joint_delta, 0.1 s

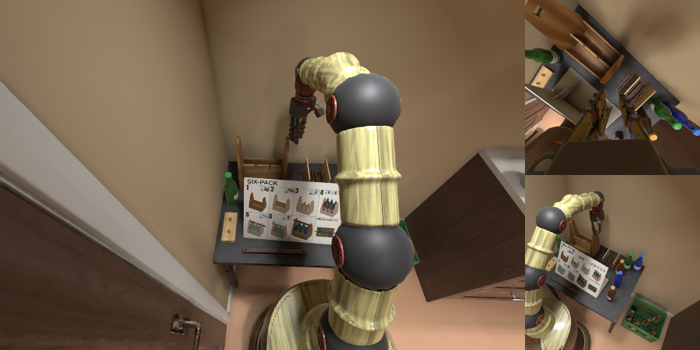R joints 8 29 17 70 0 64 -39, 716 -91 1112, 0 1 -100, 52 -86 0, 26. Torso joints 280. Base. Camera 53 177 1764, 60 -11 -80, -18 -98 0

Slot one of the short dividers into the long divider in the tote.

R533504516512494469559500 B500500500
